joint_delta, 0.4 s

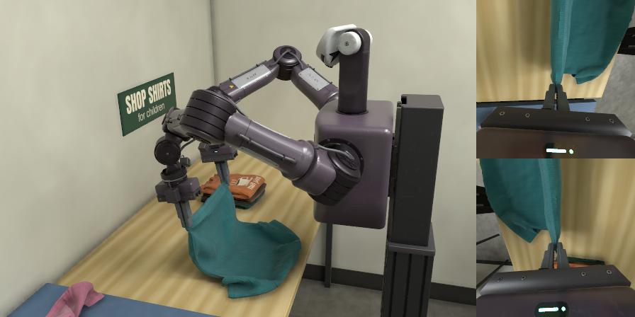R joints 127 27 -126 98 -73 39 64, 463 -151 953, -18 0 -98, 98 1 -18, 5. L joints 127 27 -126 98 -73 39 64, 465 152 954, -18 0 -98, -98 1 18, 3. Torso joints 653. Base. Camera -35 1148 1539, 31 -89 -35, -95 -31 -4

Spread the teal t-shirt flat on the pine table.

R451461478419517499464502 L449454478412514504461497 B500500500
